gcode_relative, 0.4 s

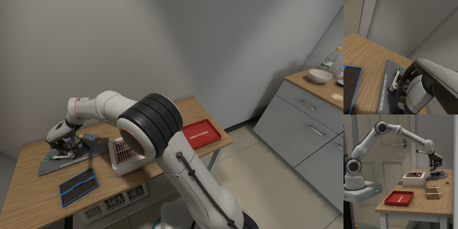R 428 622 42, 0 5 -100, 0 100 5, 0, tips 24 52 154, 27 79 157, 10 64 89, -14 60 80, -31 60 72. Base. Camera 22 154 671, 70 -4 -71, -6 -100 0

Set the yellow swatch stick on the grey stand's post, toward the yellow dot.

G91 G1 X0.3 Y0.1 Z-7.1 A-0.1 B0.2 C0.0 S0.0
M100 (ring) 0.4 1.4 -1.0
